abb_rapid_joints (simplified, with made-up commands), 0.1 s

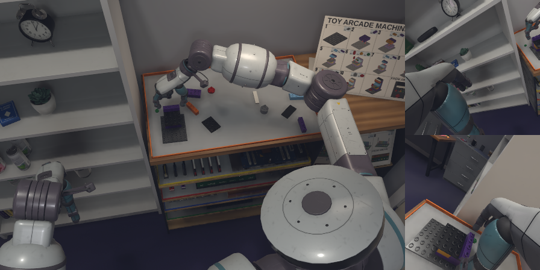R joints 127 29 -79 82 100 -63 -18, 848 39 93, 1 2 -100, 34 94 3, 46, tips 22 12 153, 22 103 155, 9 54 91. L joints 52 92 22 120 91 -90 31, 562 473 274, 0 0 -100, -100 0 0, 119, tips 21 14 152, 30 -130 154, 6 -130 154. Torso joints 268. Camera 28 340 1183, 49 -26 -83, -47 -88 0
T_ROB_R: MoveAbsJ [126.9,28.7,-79.4,82.5,99.6,-63.5,-17.9], v10, fine, tool0;
T_ROB_R: g_MoveTo 46.3;
T_ROB_R: Set_thumb [21.8,12.1,153.1];
T_ROB_R: Set_index [21.6,103.3,154.6];
T_ROB_R: Set_middle [8.8,54.2,91.1];
T_ROB_L: MoveAbsJ [51.8,91.5,22.3,120.3,91.4,-89.6,30.9], v10, fine, tool0;
T_ROB_L: g_MoveTo 119.0;
T_ROB_L: Set_thumb [21.4,13.5,151.9];
T_ROB_L: Set_index [29.9,-129.6,153.6];
T_ROB_L: Set_middle [5.8,-130.1,154.5];
Set_torso [267.9];

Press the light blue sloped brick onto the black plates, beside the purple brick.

T_ROB_R: MoveAbsJ [127.7,32.8,-78.9,86.4,99.4,-64.9,-15.3], v200, fine, tool0;
T_ROB_R: Set_thumb [21.9,12.0,153.1];
T_ROB_R: Set_index [21.6,104.7,154.6];
T_ROB_R: Set_middle [8.8,54.4,92.8];
T_ROB_L: MoveAbsJ [51.8,91.8,22.3,120.4,91.6,-89.4,31.0], v20, fine, tool0;
